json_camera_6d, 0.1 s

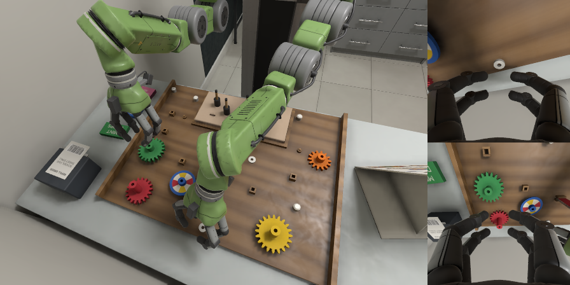R -194 -19 558, 0 73 68, 93 25 -26, 34, tips 18 -25 146, 18 25 146, -18 24 146, -18 -24 146. L -40 211 521, -21 77 61, 73 53 -42, 34, tips 18 25 131, 18 -25 130, -18 -25 131, -18 25 130. Base. Camera 596, -9 -54 -84
{"right": {"position": [-0.194, -0.019, 0.558], "rotation": [0.361, -0.636, 0.682, 0.933, 0.249, -0.261], "gripper": 0.034, "thumb": [0.018, -0.025, 0.146], "index": [0.018, 0.025, 0.146], "middle": [-0.018, 0.024, 0.146], "ring": [-0.018, -0.024, 0.146]}, "left": {"position": [-0.040, 0.211, 0.521], "rotation": [0.649, -0.359, 0.670, 0.732, 0.534, -0.423], "gripper": 0.034, "thumb": [0.018, 0.025, 0.131], "index": [0.018, -0.025, 0.130], "middle": [-0.018, -0.025, 0.131], "ring": [-0.018, 0.025, 0.130]}, "base": [0.000, 0.000, 0.000]}

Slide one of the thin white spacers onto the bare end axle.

{"right": {"position": [-0.194, -0.020, 0.558], "rotation": [0.361, -0.636, 0.682, 0.933, 0.250, -0.261], "gripper": 0.034, "thumb": [0.018, -0.025, 0.146], "index": [0.018, 0.025, 0.146], "middle": [-0.018, 0.025, 0.146], "ring": [-0.018, -0.025, 0.146]}, "left": {"position": [-0.042, 0.219, 0.526], "rotation": [0.652, -0.358, 0.668, 0.729, 0.537, -0.424], "gripper": 0.034, "thumb": [0.018, 0.025, 0.131], "index": [0.018, -0.024, 0.131], "middle": [-0.018, -0.025, 0.131], "ring": [-0.018, 0.025, 0.131]}, "base": [0.000, 0.000, 0.000]}
